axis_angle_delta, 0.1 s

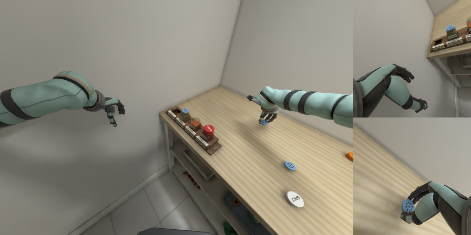R 635 -426 52, 0 0 -100, 35 -94 0, 29, tips 13 18 104, 19 59 105, 3 60 105. L 489 262 177, 0 0 -100, -100 0 0, 57, tips 13 -5 105, 18 -74 106, 3 -74 105. Base. Camera 160 5 495, 73 5 -68, 6 -100 -1

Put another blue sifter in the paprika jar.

right position: -0.6 4.2 2.8; rotation: 0.00 0.01 1.00 3.5; gripper: 1.4; thumb: 0.1 1.5 -0.4; index: -0.1 -0.9 -0.2; middle: 0.0 -0.6 -0.2
left position: 0.1 1.2 0.0; rotation: -0.63 -0.36 0.69 0.1; gripper: 5.7; thumb: 0.0 0.0 0.0; index: 0.0 0.0 0.0; middle: 0.0 -0.1 0.0
